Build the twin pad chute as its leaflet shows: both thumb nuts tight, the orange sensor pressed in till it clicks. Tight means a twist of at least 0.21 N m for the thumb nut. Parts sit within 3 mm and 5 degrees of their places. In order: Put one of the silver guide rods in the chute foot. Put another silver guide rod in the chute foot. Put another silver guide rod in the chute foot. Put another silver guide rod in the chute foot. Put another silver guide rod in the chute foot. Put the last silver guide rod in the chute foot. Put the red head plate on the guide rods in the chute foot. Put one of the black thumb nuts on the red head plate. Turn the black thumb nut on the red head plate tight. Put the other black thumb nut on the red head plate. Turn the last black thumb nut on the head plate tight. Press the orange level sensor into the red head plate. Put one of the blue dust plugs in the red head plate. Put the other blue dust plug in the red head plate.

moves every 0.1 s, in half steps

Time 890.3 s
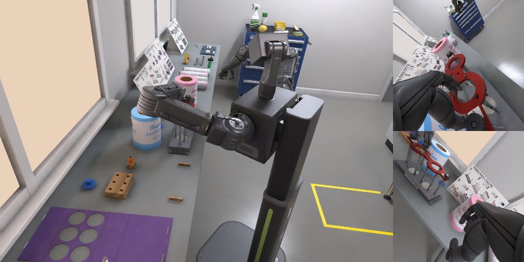C533 R553672664500600500400500494020t514516591i514561591m505536562r491533556l482533550e628618615 L487684571500600500497500400043t504487603i520432605m505431605r492466555l482467550e465619478

L530498495t514493501
L527500482t512500501
L516500473t505503500
L506500470t498505500
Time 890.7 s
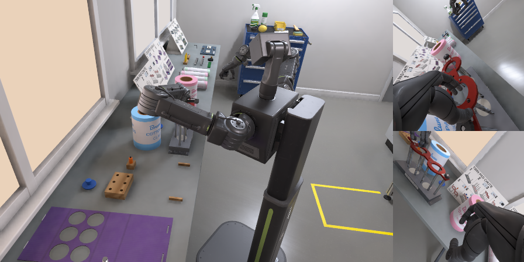C533 R554672664500600500400500494020t514516591i514561591m505536562r491533556l482533550e628618615 L491684569500600501497501400040t518484604i520432605m505431605r492466555l482467550e466618478

L501500468t496506500
L493500471t494507500
L487500473t494507500
L481500479t493507500
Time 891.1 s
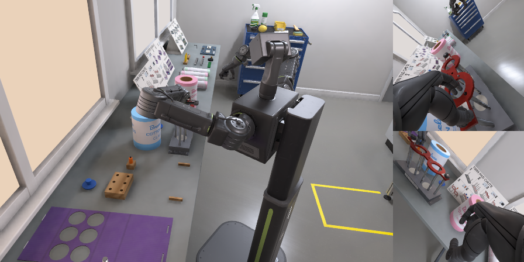C533 R554672664500600500400500494020t514516591i514561591m505536562r491533556l482533550e628618615 L490684565500600500497500400045t517489604i520432605m505431605r492466555l482467550e465618474

L475500488t492506500
L474500500t491503500
L476500511
L484498520t495498500
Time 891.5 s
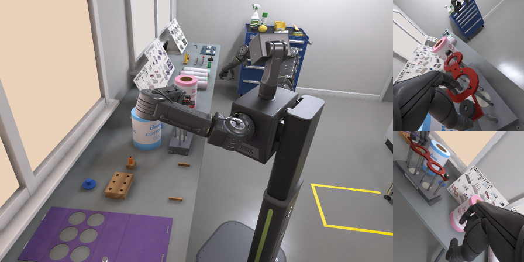C533 R554672664500600500400500494020t514516591i514561591m505536562r491533556l482533550e627618615 L486684565500600500497500400052t509496604i520432605m505431605r492466555l482467550e464619472

L493498522t498495500
Lt500494500
Lt503491500
L501498502t505490500
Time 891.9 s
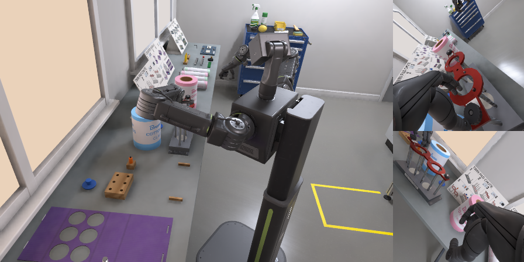C533 R554672664500600500400500494020t514516591i514561591m505536562r491533556l482533550e628618615 L485684567500600500497500400052t506496604i520432605m505431605r492466555l482467550e464620474

Lt507489500
Lt508489501
Lt509489501
Lt510489501
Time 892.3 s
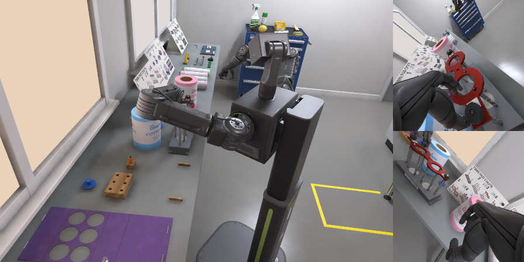C533 R554672664500600500400500494020t514516591i514561591m505536562r491533556l482533550e628619615 L485684568500600500497500400048t506491604i520432605m505431605r492466555l482467550e464620474

Lt511490500
Lt512491500
Lt513492500
L510496508t512495500e504494514
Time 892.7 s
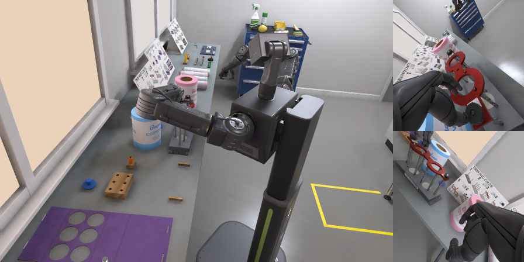C533 R554672664500600500400500494020t514516591i514561591m505536562r491533556l482533550e628619615 L485684568500600500497500400042t509486604i520432605m505431605r492466555l482467550e464620475

L514496517t512496500e507494524
L519496521t513497500
L525496520t514497500
L530496509t514500500
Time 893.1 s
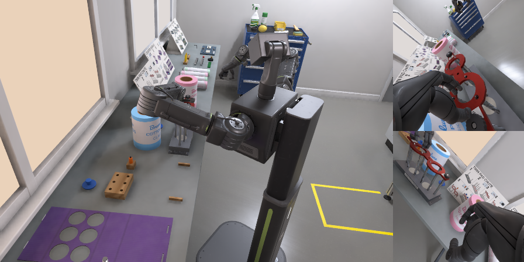C533 R554672664500600500400500494020t514516591i514561591m505536562r491533556l482533550e628619615 L487684572500600500497500400038t519482604i520432605m505431605r492466555l482467550e465619478

L528498498t508504500
L520498487t496506500
L515500478t491506500
L510500472
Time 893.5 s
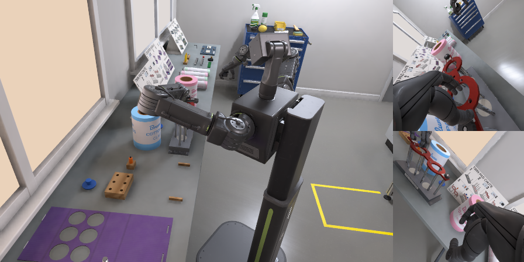C533 R554672664500600500400500494020t514516591i514561591m505536562r491533556l482533550e628618615 L491683570500600501497501400042t518486604i520432605m505431605r492466555l482467550e466618478

L506500470t494503500
R502498496 L498500468t494506501
L488500467t494507501
L481500474t493508500
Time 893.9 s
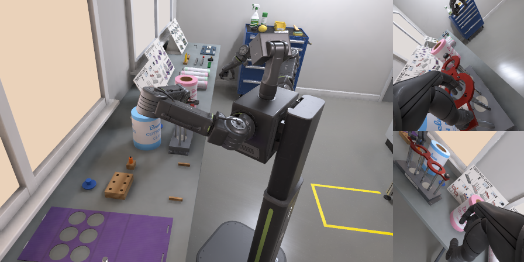C533 R554672664500600500400500494020t514516591i514561591m505536562r491533556l482533550e628618615 L491683565500600501498501400044t515488605i520432605m505431605r492466555l482467550e465618474

L475500483t493506500
L475500495t493504499e501498497
L476500507
L482500517t496498499
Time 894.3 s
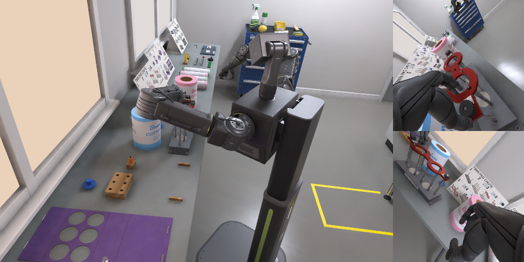C533 R554672664500600500400500494020t514516591i514561591m505536562r491533556l482533550e627618615 L486684565500600500497500400052t509496604i520432605m505431605r492466555l482467550e465618472

L489498524t498496500
L496498527t500494500
L504498528t502491500
L512498526t505489501
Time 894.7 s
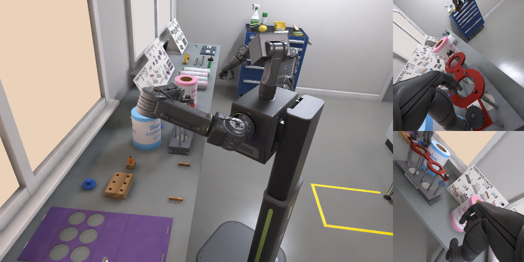C533 R553672664500600500400500494020t514516591i514561591m505536562r491533556l482533550e628619615 L485684569500600500497500400053t504497603i520432605m505431605r492466555l482467550e465619476

L522498522t508488501
L527498511t510489501
L531500499t512493501
L527500487t512497501
